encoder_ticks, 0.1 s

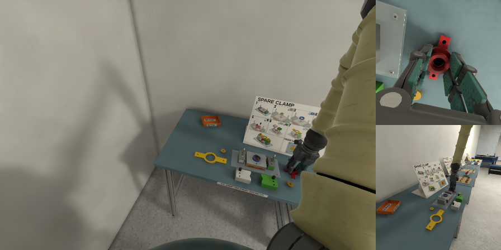R joints 147 36 -53 118 27 -17 -46, 337 -723 33, 1 0 -100, -65 -76 0, 30. Torso joints 689. Base. Camera 129 -34 699, 72 -30 -63, -39 -92 0
3724,2458,1449,3390,2360,1856,1527,30,689,0,0,2048

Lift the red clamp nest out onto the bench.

3723,2461,1450,3388,2359,1858,1527,24,689,0,0,2048
